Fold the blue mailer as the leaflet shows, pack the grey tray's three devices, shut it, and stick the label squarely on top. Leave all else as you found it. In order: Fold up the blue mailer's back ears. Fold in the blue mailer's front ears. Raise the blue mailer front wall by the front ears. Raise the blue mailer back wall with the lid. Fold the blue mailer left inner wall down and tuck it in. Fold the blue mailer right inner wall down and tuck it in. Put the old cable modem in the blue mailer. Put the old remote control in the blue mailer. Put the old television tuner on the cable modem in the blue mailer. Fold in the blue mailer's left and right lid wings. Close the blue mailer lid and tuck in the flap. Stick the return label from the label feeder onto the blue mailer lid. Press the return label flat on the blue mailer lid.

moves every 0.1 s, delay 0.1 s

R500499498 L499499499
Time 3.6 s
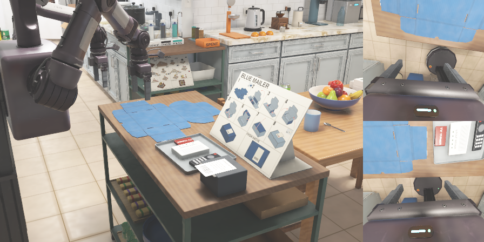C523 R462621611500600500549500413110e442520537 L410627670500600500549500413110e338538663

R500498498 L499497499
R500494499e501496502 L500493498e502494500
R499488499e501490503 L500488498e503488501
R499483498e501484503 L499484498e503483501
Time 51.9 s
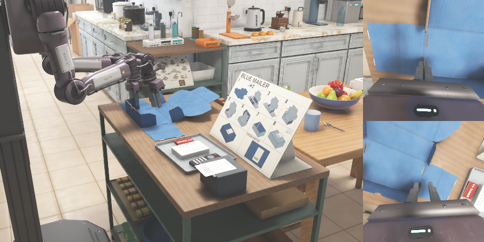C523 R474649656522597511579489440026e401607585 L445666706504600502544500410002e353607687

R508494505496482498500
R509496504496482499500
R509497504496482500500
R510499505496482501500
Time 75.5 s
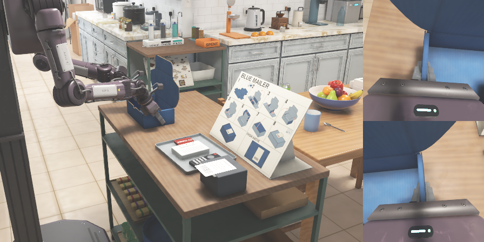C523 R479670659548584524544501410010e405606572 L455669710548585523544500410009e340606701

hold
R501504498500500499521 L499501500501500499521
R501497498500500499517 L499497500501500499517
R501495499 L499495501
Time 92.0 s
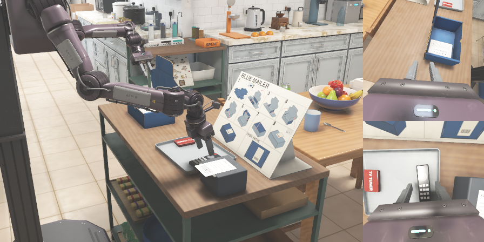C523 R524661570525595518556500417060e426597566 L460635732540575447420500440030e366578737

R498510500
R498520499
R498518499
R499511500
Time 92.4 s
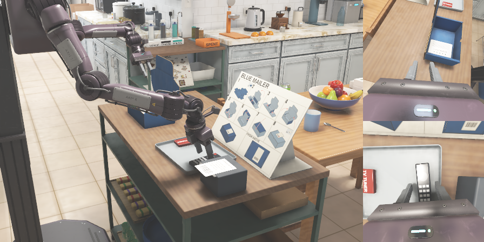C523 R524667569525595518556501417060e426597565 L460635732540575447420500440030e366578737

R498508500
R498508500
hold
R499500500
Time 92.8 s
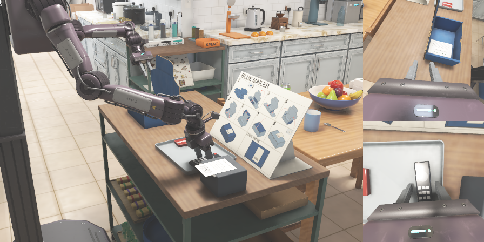C523 R523671569525595518556501417060e426596565 L460635732540575447420500440030e366578737

hold
R499499500500500500473
hold
hold
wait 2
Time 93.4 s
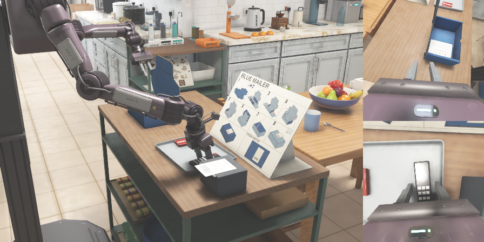C523 R524671569525595518556501417057e426596565 L460635732540575447420500440030e366578737

hold
hold
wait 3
R497478505
R493459512
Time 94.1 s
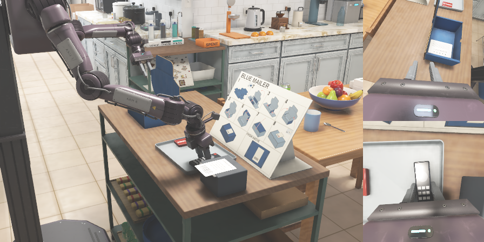C523 R523670570525595518556501417039e425597565 L460635732540575447420500440030e366578737

R485460522500501500500
R477471533500502500500
R475477539500502500500
R474479541500502500500
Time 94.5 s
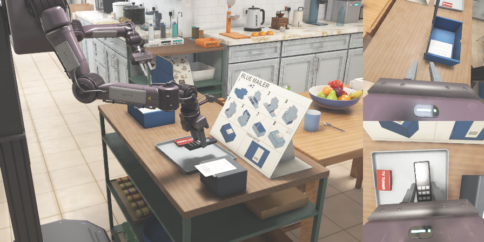C523 R517655581526595517554500416039e417602575 L460635732540575447420500440030e366578737

R474485543500502501500
R473492543500502501500
R473495543500502500500
R473496543501502500500
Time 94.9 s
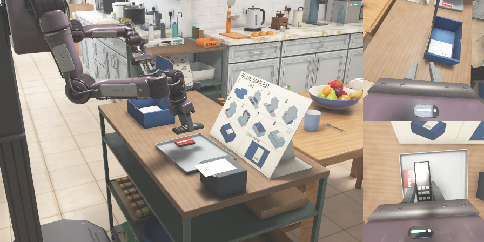C523 R505649600526595516551500414039e406606584 L460635732540575447420500440030e366578737

R473497543501502500500
R474497543500502500500
R474497542500502500500
R474497542501502500500
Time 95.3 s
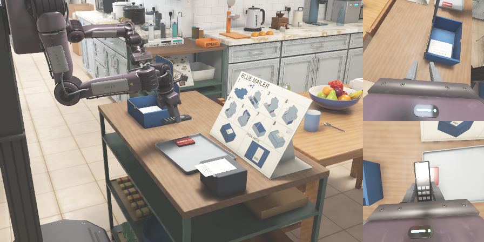C523 R494648617527595515548500413039e399607584 L460635732540575447420500440030e366578737

R474498542501502500500
R475498543
R478498545500501500500
R481498546
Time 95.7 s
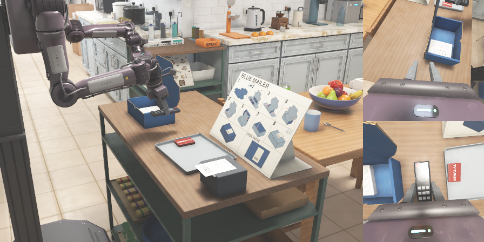C523 R483647636527595514546500411039e396607579 L460635732540575447420500440030e366578737

R483499547
R483499547
R482498547501501500500
R483498543
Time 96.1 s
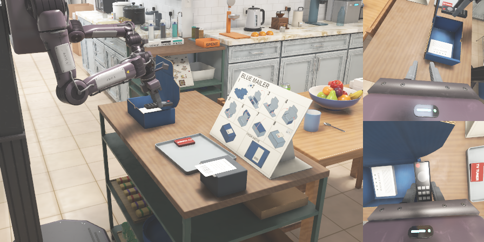C523 R473647660528595514545500411039e407606582 L460635732540575447420500440030e366578737

R489499526
hold
hold
hold
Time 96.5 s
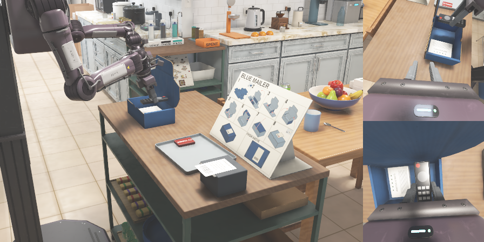C523 R470647670528595514544500410039e409605585 L460635733540574447420500440030e366578737

hold
hold
R500499499
R500499498
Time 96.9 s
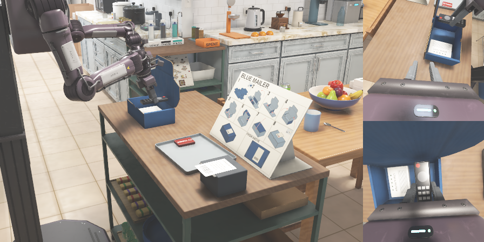C523 R470647670528595514544501410039e409605585 L460635732540575447420500440030e366578737

hold
hold
R500499498
hold
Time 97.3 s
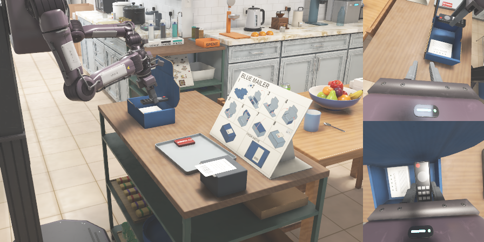C523 R470647669528595514544501410039e409605585 L460635732540575447420500440030e366578737

R500507499
R501520499
R502529499
R501531500
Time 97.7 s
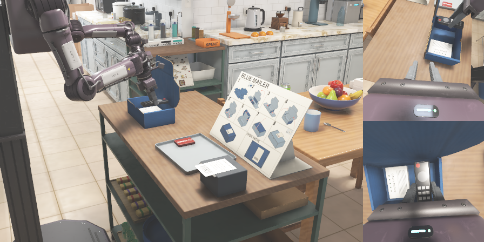C523 R470653669527595514544500410039e411605583 L459635732540575447420500440030e366578737

R501530500
R501530500
R500526499
R500516498e508497502
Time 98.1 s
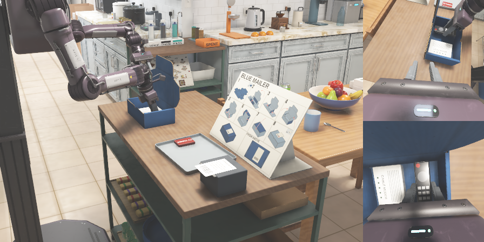C523 R471666670527595514544500410039e414604583 L460635732540575447420500440030e366578737

R499508499500500500511e507498502
hold
R499499499
hold
